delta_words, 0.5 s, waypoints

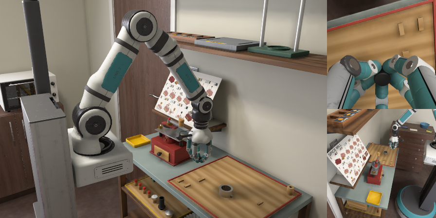R 154 638 1139, -1 100 0, 54 0 84, 16, tips 0 -14 146, 15 -4 146, 10 14 146, -10 14 146, -15 -4 146. Camera 818, 0 34 94, 100 0 0

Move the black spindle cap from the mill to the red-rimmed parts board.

R right 9 down 115 near 24 tipnear 1 cw 1 close 15t500514492i481509487m489480486r511480486l518508488
